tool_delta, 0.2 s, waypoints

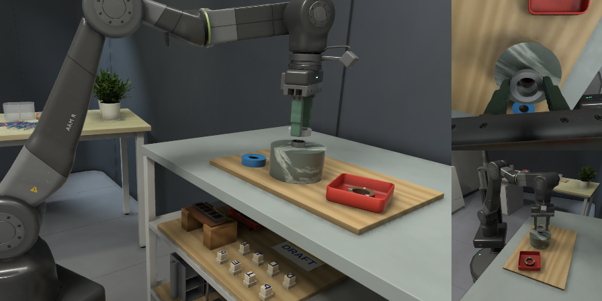R 163 158 756, 1 100 0, -49 0 -87, 47. Base. Camera 1154, 1 27 96, 100 -3 0

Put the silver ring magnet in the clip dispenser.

R499502506500500500494
